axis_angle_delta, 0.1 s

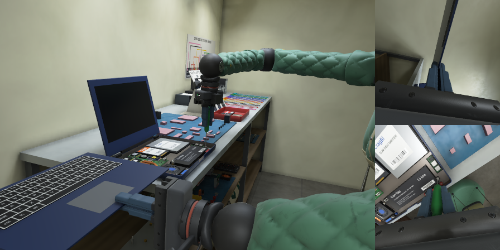R 697 12 109, 0 0 -100, -40 -92 0, 17. L 654 613 89, 100 0 0, 0 0 100, 3. Base. Camera 392 999 343, 35 -91 -23, -93 -37 6

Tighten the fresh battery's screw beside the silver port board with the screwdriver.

right position: 0.0 0.0 0.0; rotation: 0.00 0.00 1.00 28.1; gripper: 0.0
left position: 0.0 0.0 0.0; rotation: -0.06 -1.00 0.02 0.6; gripper: 0.0
base: 0.0 0.0 0.0
